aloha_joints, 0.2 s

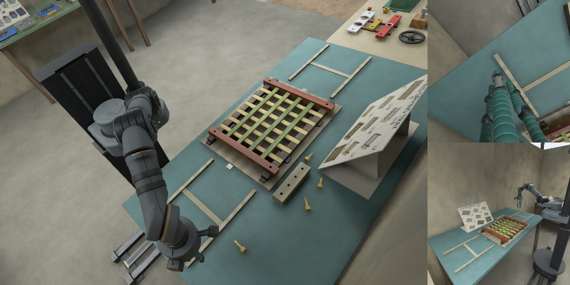R joints -34 61 56 59 -22 78 33, 618 -127 80, -1 0 -100, -99 -15 1, 33. Torso joints 764. Base. Camera 896 -117 869, -53 33 -78, 70 69 -18
[-0.597, 1.062, 0.972, 1.028, -0.389, 1.363, 0.577, 0.26, 0.764, 0.000, 0.000, 0.000]

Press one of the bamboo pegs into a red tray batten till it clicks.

[-0.530, 0.888, 1.037, 0.898, -0.417, 1.445, 0.739, 0.26, 0.764, 0.000, 0.000, 0.000]
